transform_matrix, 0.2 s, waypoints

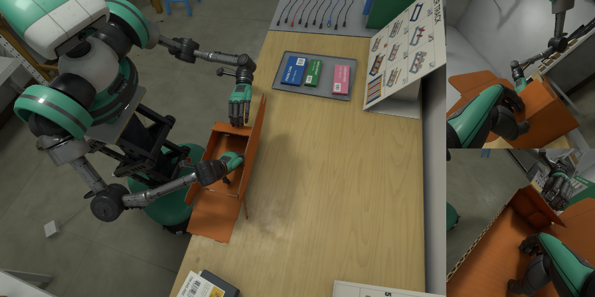R 516 -102 17, 15 -1 -99, 8 100 1, 65, tips 15 7 124, 21 87 125, 4 87 125, -12 87 121, -28 89 109. L 490 65 94, 12 -60 -79, -3 79 -61, 27, tips 14 -26 124, 21 -68 125, 4 -68 125, -12 -69 122, -28 -70 110. Base. Camera 744 -468 889, -29 44 -85, 94 31 -15
right matrix: -0.985 0.083 0.150 0.516 0.083 0.997 -0.005 -0.102 -0.150 0.007 -0.989 0.017; gripper: 0.065; thumb: 0.015 0.007 0.124; index: 0.021 0.087 0.125; middle: 0.004 0.087 0.125; ring: -0.012 0.087 0.121; little: -0.028 0.089 0.109
left matrix: -0.993 -0.025 0.117 0.490 -0.091 0.792 -0.603 0.065 -0.077 -0.610 -0.789 0.094; gripper: 0.027; thumb: 0.014 -0.026 0.124; index: 0.021 -0.068 0.125; middle: 0.004 -0.068 0.125; ring: -0.012 -0.069 0.122; little: -0.028 -0.070 0.110
base: 0.000 0.000 0.000

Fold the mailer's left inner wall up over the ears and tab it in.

right matrix: -0.987 0.085 0.139 0.515 0.084 0.996 -0.010 -0.103 -0.140 0.002 -0.990 0.005; gripper: 0.050; thumb: 0.018 0.011 0.124; index: 0.022 0.088 0.125
left matrix: -0.993 -0.028 0.113 0.501 -0.075 0.892 -0.446 0.057 -0.088 -0.451 -0.888 0.077; gripper: 0.028; thumb: 0.015 -0.025 0.124; index: 0.022 -0.069 0.125; middle: 0.004 -0.068 0.126
base: 0.000 0.000 -0.001
